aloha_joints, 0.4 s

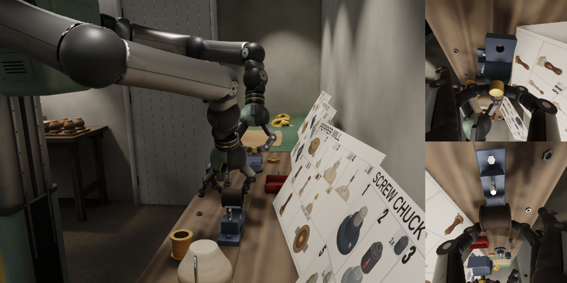R joints 70 25 -90 84 -59 -3 -36, 543 -1 118, 0 41 -91, -100 0 1, 47, tips 0 -33 145, 23 80 144, 0 31 146, -23 80 144. L joints 76 38 -86 82 -68 9 -48, 591 135 183, 0 -42 -91, 100 -1 0, 16, tips 0 18 129, 23 -87 141, 0 -16 131, -23 -77 146. Torso joints 916. Base. Camera 676 -868 435, -20 96 -21, 98 19 -4
[1.332, 0.671, -1.494, 1.427, -1.178, 0.150, -0.840, 0.13, 0.000, 0.018, 0.129, 0.023, -0.087, 0.141, 0.000, -0.016, 0.131, -0.023, -0.077, 0.146, 1.229, 0.442, -1.573, 1.466, -1.031, -0.046, -0.631, 0.37, 0.000, -0.033, 0.145, 0.023, 0.080, 0.144, 0.000, 0.031, 0.146, -0.023, 0.080, 0.144, 0.916, 0.000, 0.000, 0.000]

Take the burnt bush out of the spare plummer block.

[1.336, 0.674, -1.492, 1.437, -1.183, 0.147, -0.833, 0.01, 0.000, 0.007, 0.121, 0.023, -0.089, 0.140, 0.000, 0.004, 0.118, -0.023, -0.077, 0.146, 1.224, 0.475, -1.565, 1.534, -1.036, -0.067, -0.604, 0.25, 0.000, -0.009, 0.137, 0.023, 0.078, 0.145, 0.000, -0.006, 0.132, -0.023, 0.078, 0.145, 0.916, 0.000, 0.000, 0.000]
